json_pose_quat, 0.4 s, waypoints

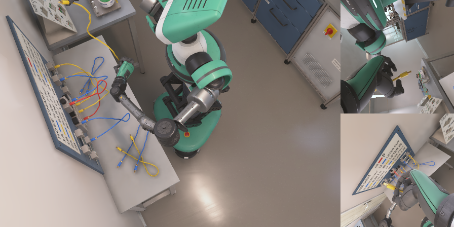R 425 -173 1483, 29 87 -40, 51 -49 -71, 0, tips 19 38 107, 20 54 109, 7 46 62, -10 44 56, -22 42 51. L 328 -168 1048, 7 -95 -30, 98 11 -15, 14, tips 17 -26 106, 18 -68 107, 6 -43 74, -10 -40 66, -21 -39 59. Base. Camera 427 619 2209, -15 -33 -93, -88 47 -2
{"right": {"position": [0.425, -0.173, 1.483], "rotation": [0.480, -0.821, -0.152, -0.267], "gripper": 0.000, "thumb": [0.019, 0.038, 0.107], "index": [0.020, 0.054, 0.109], "middle": [0.007, 0.046, 0.062], "ring": [-0.010, 0.044, 0.056], "little": [-0.022, 0.042, 0.051]}, "left": {"position": [0.328, -0.168, 1.048], "rotation": [0.401, 0.502, 0.629, -0.436], "gripper": 0.014, "thumb": [0.017, -0.026, 0.106], "index": [0.018, -0.068, 0.107], "middle": [0.006, -0.043, 0.074], "ring": [-0.010, -0.040, 0.066], "little": [-0.021, -0.039, 0.059]}, "base": [0.000, 0.000, 0.000]}

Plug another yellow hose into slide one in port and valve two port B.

{"right": {"position": [0.426, -0.172, 1.483], "rotation": [0.477, -0.822, -0.154, -0.269], "thumb": [0.019, 0.049, 0.100], "index": [0.021, 0.043, 0.102]}, "left": {"position": [0.330, -0.173, 1.048], "rotation": [0.403, 0.501, 0.630, -0.435], "gripper": 0.015, "middle": [0.006, -0.045, 0.074], "ring": [-0.010, -0.041, 0.066]}}
